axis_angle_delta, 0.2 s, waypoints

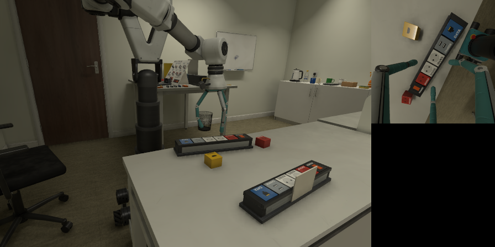R 352 177 100, 4 5 -100, -98 18 -3, 97, tips 0 -55 199, 47 27 199, -47 27 199. Camera 964 -265 337, -85 43 -29, 44 90 2

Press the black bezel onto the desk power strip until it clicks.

position: 0.0 -0.1 4.5; rotation: 0.75 -0.67 0.00 8.8; gripper: 10.0; thumb: 0.0 -0.1 0.0; index: 0.1 0.1 0.0; middle: -0.1 0.1 0.0
